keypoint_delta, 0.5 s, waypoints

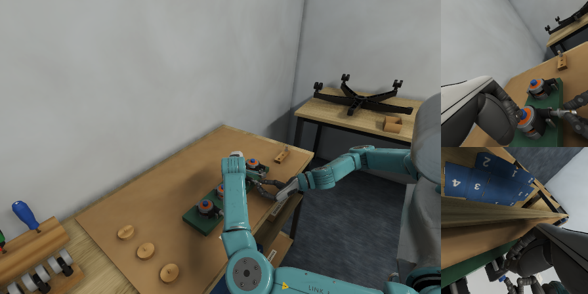R 131 581 651, -81 0 59, -52 47 -72, 1, tips 16 38 125, 21 54 126, 4 55 125. L 48 536 677, 8 93 35, 4 35 -94, 0, tips 21 -44 80, 17 -47 124, 6 -44 75. Base. Camera 630, -2 53 85, 100 4 0

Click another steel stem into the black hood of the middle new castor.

R495501503498502498502498504t501507498i499494498m500497499 L499513503500502492500503493t500500500i500498501m500500500 B501500500
